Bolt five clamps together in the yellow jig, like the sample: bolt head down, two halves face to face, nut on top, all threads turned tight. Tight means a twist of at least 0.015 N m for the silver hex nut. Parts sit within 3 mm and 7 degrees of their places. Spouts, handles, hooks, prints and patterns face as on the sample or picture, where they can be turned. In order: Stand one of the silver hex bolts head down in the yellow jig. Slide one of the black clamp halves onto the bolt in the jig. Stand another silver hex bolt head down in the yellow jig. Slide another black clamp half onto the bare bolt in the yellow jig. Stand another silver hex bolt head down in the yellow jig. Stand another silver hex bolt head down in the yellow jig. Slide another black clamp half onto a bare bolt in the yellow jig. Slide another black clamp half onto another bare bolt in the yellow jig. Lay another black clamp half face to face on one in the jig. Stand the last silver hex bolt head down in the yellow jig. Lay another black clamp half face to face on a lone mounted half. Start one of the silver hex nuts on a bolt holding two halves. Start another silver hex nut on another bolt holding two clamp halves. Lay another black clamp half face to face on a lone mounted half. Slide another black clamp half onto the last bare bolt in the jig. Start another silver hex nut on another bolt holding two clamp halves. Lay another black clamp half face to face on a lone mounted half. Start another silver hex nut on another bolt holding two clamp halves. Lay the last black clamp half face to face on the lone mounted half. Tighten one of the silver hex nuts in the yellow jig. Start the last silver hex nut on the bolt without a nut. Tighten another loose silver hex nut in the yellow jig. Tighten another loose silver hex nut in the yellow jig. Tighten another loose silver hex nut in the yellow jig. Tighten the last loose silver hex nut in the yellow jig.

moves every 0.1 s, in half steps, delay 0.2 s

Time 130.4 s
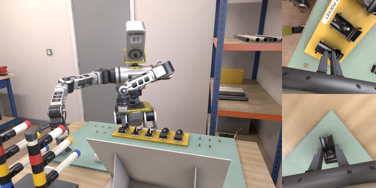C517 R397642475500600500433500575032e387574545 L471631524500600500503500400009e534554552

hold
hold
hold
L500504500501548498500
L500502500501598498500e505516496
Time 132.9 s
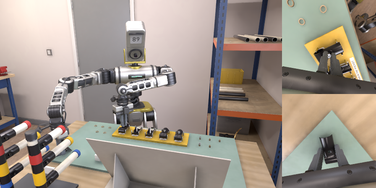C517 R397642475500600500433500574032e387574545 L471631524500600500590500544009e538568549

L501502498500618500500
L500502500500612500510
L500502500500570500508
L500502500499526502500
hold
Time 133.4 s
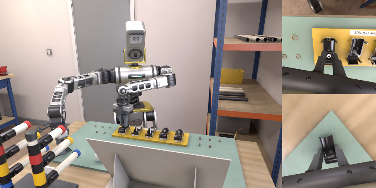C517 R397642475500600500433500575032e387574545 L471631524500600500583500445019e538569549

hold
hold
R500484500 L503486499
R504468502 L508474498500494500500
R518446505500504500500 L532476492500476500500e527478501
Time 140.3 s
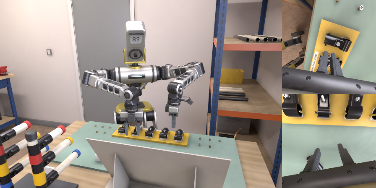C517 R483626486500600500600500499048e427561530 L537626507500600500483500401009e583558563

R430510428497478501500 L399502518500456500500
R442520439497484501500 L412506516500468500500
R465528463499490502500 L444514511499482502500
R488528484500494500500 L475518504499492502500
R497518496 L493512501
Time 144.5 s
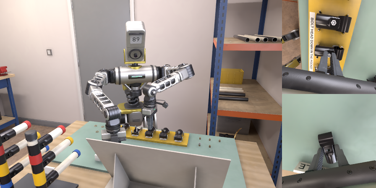C517 R464642466500600500598500520032e431575529 L509631512500600500450500413009e565559554

L500502500500620500500e503510499
L500502500500620500500
L500502500500620500500
L502502501500620500500e501510498
L500502500500618500500
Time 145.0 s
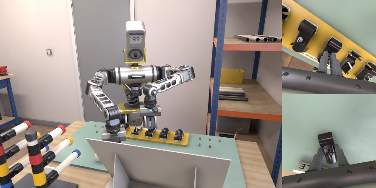C517 R464642466500600500598500520032e431575529 L509631512500600500400500508009e566562554

L500502500498618499500
L501502498498620499500e499510497
L500502500500620500500
L500502500500620500500e500504500
L500502500500620500500
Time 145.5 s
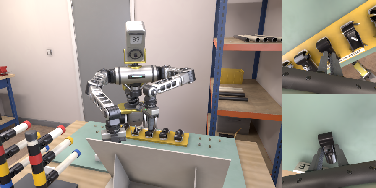C517 R464642466500600500598500520032e431575529 L509631512500600500464500593009e567565553

L500502500500620500500
L500502500500620500500e500504500
L500502500500620500500
L500502500500620500500
L500502500500618500500e501508498
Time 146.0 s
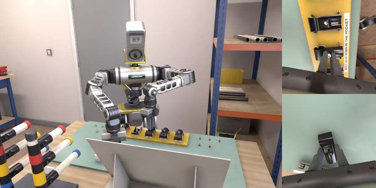C517 R464642466500600500598500520032e431575529 L509631512500600500568500573009e567567553

L500502500500618500500
L500502500500612500510e502502501
L500502500500570500508
L500502500499526502500
hold
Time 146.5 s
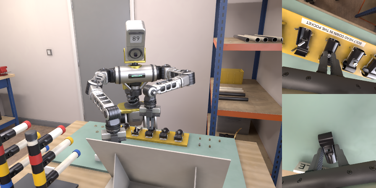C517 R464642466500600500598500521032e431575529 L509631512500600500596500473019e567569553

hold
hold
R500486500 L501486498
R502470501 L506474497501496498500
R502458505500496500500 L522476489500480500500
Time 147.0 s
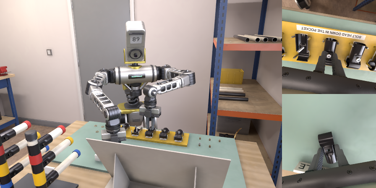C517 R464642466500600500598500520032e431575529 L509631512500600500592500462017e568569553

R505454512500492500500 L536486483500462500500
R510458519500484500500 L545494479500438500500e520492509
R514466528500476500500 L548498478500416500505e519492508
R517474536500466500500 L548500478500404500500e519498508
R519480540500458500500 L548500478500400500500e517498507
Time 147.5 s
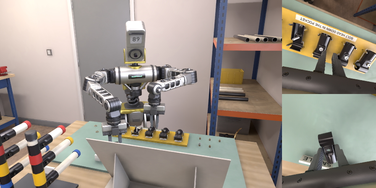C517 R465632469500600500596500527032e427569530 L516627509500600500599500489017e571567555

R521484541500448500500 L548500478500400500500e518494510
R522488544502438501500 L546500477500398500500
R522492544502430501500e489486503 L546500477500398500500
R522494544501422498500 L548500478500398500500
R522498544501412498500 L548500478500398500500
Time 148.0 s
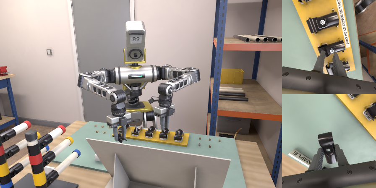C517 R470627479500600500576500565032e420564531 L529627503500600500568500573022e576566557

R522498544500404500500 L546500477500400500500e505492503
R522500544502400501500 L546500477501400498500
R522500544500400500500 L546500477500398500500
R522500544500404500500 L548502478500398500500
R522500544500410500500 L548500478500398500500
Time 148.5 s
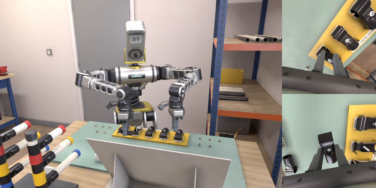C517 R476626491500600500501500600032e417563532 L542626497500600500479500598022e578565559

R522500544502418501500 L546500477500398500500e499496502
R522500544500426500500 L546500477500398500500e495494497
R523500546500436500500 L546498477500398500500
R521500545500444500500 L547502480501398498500
R522500544502454501500 L545506479501400498500
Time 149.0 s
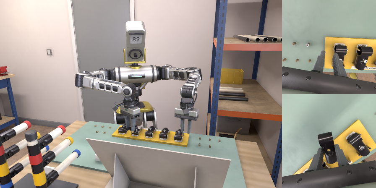C517 R482626503500600500428500569032e416563532 L555626491499600500408499538022e579565559

R522500544502464501500 L544510478500402500500
R522506544501474498500e510496499 L543520480498414499500
R520514538501482498500e510498499 L536528483498432499500
R512522525500490500500 L522532489500456500500
R506526510 L510530494500478500500
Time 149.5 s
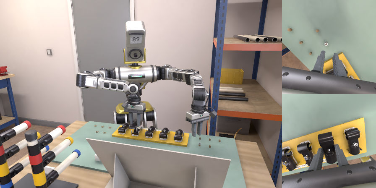C517 R488626516500600500406500535032e418563531 L567629485500600500413500451022e575569556

R501518503 L504518497
hold
R500498500500500500500 L500500500500500500500
hold
hold
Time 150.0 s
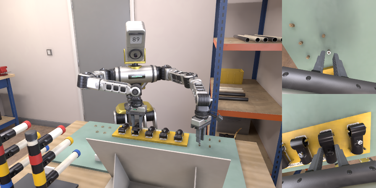C517 R490631519500600500405500531032e420565531 L570635483500600500426500433022e573573555

hold
R498502499 L500504500
L499510502
R501504498 L499512502
R501506498 L502510501
R500508500 L500510500
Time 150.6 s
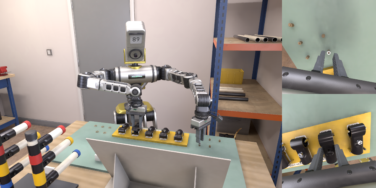C517 R490631519500600500405500531032e420565531 L570636483500600500426500433022e573573555

R500510500 L500512500e498500499
R500510500 L500510500e498498499
R500510500 L500508500
R499510502
L500502500
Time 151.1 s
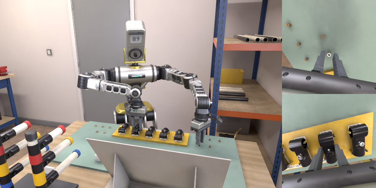C517 R490633519500600500405500531032e420566531 L570639484500600500426500433022e573574555

R500502500
hold
L500500500500500500478
hold
hold
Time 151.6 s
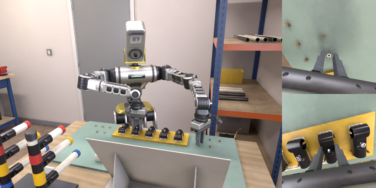C517 R490635519500600500405500531032e420566531 L570639484500600500426500433021e573574555

hold
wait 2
R500500500500498500512
hold
R500500500500500500500
hold
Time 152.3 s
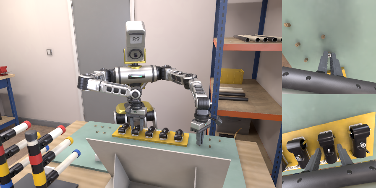C517 R490635519500600500405500530044e420566531 L570639484500600500426500433009e573574555

R500494500
R500480500
R506468497500492500500
R519464494500478500500
R531470489500456500476
R542482486500430500500
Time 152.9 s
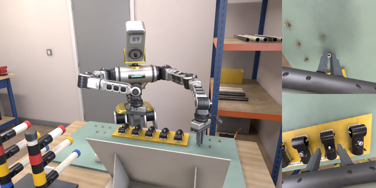C517 R491630518500600500403500526044e420565531 L570639484500600500426500433009e573574555

R545492484500412500500
R548498483500402500500
R548502483500406500500
R545506484500420500500
R536512488500444500500
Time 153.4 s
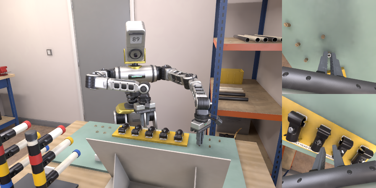C517 R503626514500600500411500454020e431565530 L570639484500600500426500433009e573574555

R519522494498470499500
R506522497
R501510498500498500500
R500502500
hold
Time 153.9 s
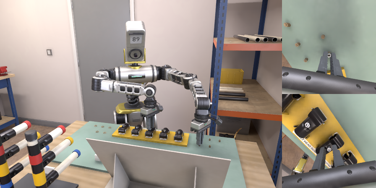C517 R509630512500600500432500426020e439569530 L570639484500600500426500433009e573574555

hold
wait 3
R497500501
hold
R500500500
hold
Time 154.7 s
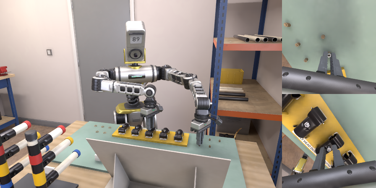C517 R509630512500600500432500426020e439569530 L570639484500600500426500433009e573574555

R500500500500500500480
R500500500
hold
hold
R500500500500508500500
R500500500500550500500
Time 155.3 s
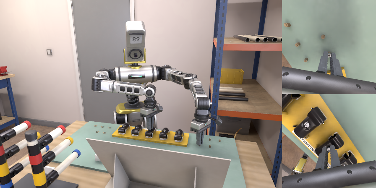C517 R509630512500600500432500427009e439569530 L570639484500600500426500433009e573574555

R500500500500594500500e502488501
R500500500500614500500
R500500500498618499500
R500500500500620500500
R500500500500620500500
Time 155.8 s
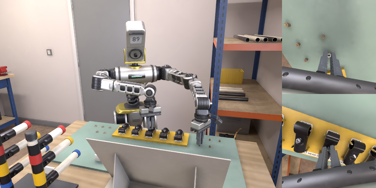C517 R509630512500600500401500487009e439567530 L570639484500600500426500433009e573574555

R500500500500620500500
R500500500498620499500
R500500500500620500500
R500500500500620500500e504486502
R500500500500620500500
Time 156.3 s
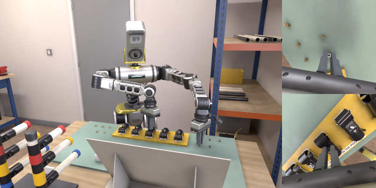C517 R509630512500600500445500584009e439566530 L570639484500600500426500433009e573574555

R500500500500618500500
R500500500500618500500
R500500500500620500500
R500500500500620500500
R500500500499620502500
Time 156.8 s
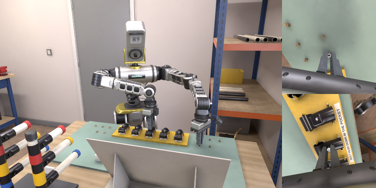C517 R509631512500600500551500586009e440563530 L570639484500600500426500433009e573574555

R500500500499620502500e507482504
R500500500500620500500
R500500500500620500500
R500500500500620500500
R500500500500620500500
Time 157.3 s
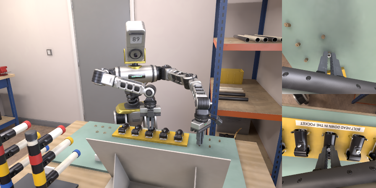C517 R509631512500600500600500491009e441560531 L570639484500600500426500433009e573574555

R500500500500618500500
R500500500500618500500e508480507
R500500500500612500510
R500500500500570500508
R500500500501526498500
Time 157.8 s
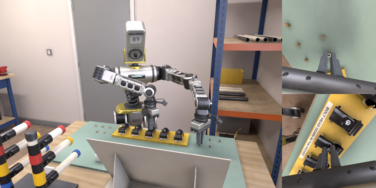C517 R509631512500600499536500407009e442556532 L570639484500600500426500433009e573575555

hold
hold
hold
R500500500500450500500
R500500500500400500500
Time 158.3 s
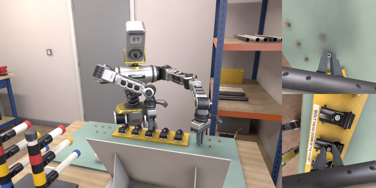C517 R509631512500600500515500401017e443554532 L570639484500600500426500433009e573575555

R498500499499382502500
R500500500499380502500
R500500500500380500500
R500500500500380500500
R500500500500380500500
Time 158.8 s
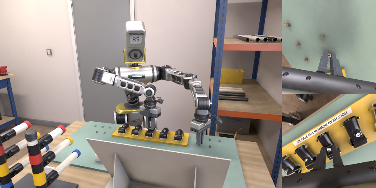C517 R509631512500600500588500453017e442558531 L570639484500600500426500433009e573575555

R500500500500380500500
R500500500500380500500e496508498
R500500500500380500500
R500500500500380500500
R500500500500382500500
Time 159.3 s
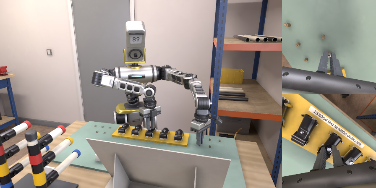C517 R509631512500600500581500559017e440562531 L570639484500600500426500433009e573574555

R500500500500382500500
R500500500500380500500
R500500500500380500500
R500500500500380500500
R500500500500380500500e503502499
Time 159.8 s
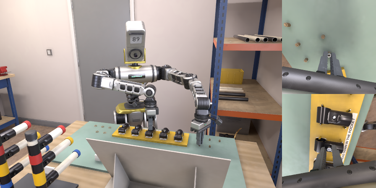C517 R509631512500600500482500598017e440565530 L570639484500600500426500433009e573574555

R500500500500380500500
R500500500500380500500
R500502500500380500500
R500500500500380500500
R500500500500382500500
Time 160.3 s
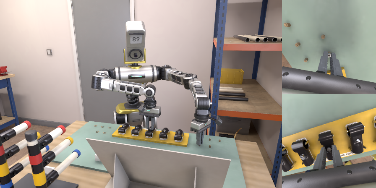C517 R509631512500600500404500526017e439566530 L570639484500600500426500433009e573574555

R500500500500382500500
R500500500500388500483
R500500500500430500500
R500500500500474500500
hold
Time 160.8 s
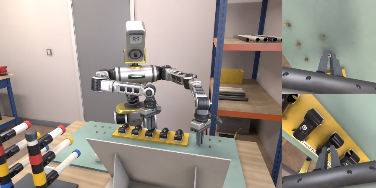C517 R509631512500600500429500430009e439569530 L570639484500600500426500433009e573574555

hold
hold
R500500500500550500500
R500500500500600500500e502488501
R500500500500618500500
